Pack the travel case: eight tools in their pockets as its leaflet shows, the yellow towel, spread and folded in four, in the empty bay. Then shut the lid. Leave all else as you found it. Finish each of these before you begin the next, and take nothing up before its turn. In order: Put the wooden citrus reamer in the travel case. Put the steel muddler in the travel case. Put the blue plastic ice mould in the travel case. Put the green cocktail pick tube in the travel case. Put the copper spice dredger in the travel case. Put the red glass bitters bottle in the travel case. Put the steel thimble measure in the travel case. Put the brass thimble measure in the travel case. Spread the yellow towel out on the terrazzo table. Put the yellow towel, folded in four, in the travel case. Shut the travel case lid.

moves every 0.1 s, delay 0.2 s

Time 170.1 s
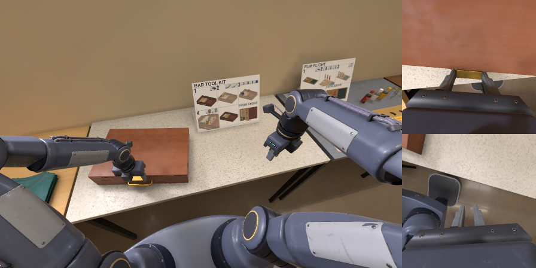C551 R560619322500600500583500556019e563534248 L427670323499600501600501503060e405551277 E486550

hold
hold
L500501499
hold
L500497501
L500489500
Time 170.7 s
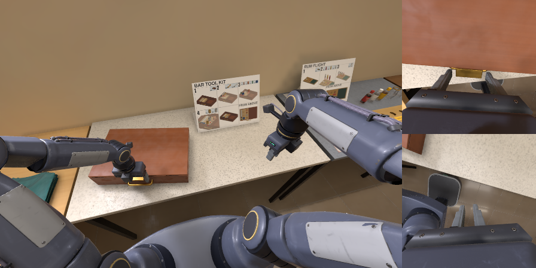C551 R560619322500600500583500556019e563534248 L427670322500600500600500503080e405551278 E486550

L500478498
L501466495
L502458491
L504455485
L505455479
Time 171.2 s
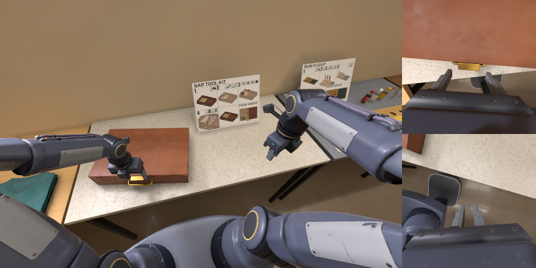C551 R560619322500600500583500556019e563534248 L427657320500600500600500503080e406545267 E486550

L506459476
L506462477
L505469481499500500500
L503478486
L502488493
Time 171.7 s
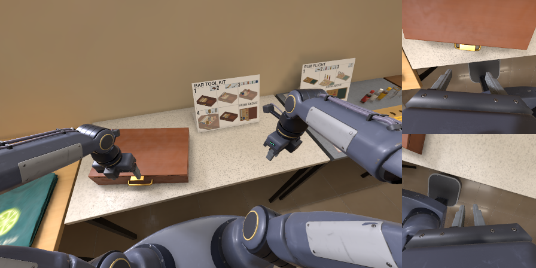C550 R560619322500600500583500556019e563534249 L430636310500600500600500503080e412537245 E486550

hold
hold
hold
hold
hold
